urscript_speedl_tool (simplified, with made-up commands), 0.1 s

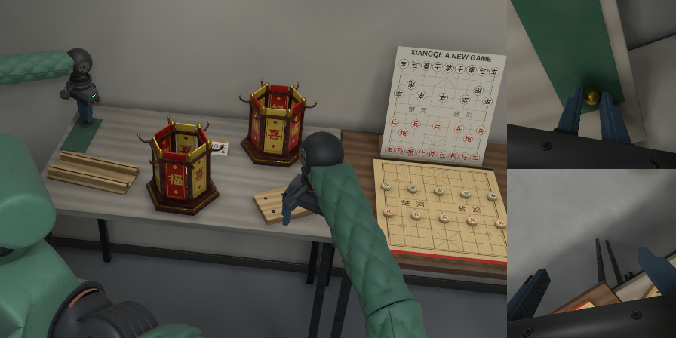R 167 957 983, 0 100 -1, -86 1 51, 110. L -512 1227 1773, 0 100 0, -79 0 62, 22. Base. Camera 1256, 3 63 78, 100 -4 0

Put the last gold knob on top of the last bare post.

right: speedl(in_tool([0.000, 0.000, 0.000, 0.00, 0.00, 0.00]), a=5)
right: rq_move(0)
left: speedl(in_tool([0.000, 0.000, 0.000, 0.00, 0.00, 0.00]), a=5)
left: rq_move(255)
set_base([0.000, 0.000, 0.00])
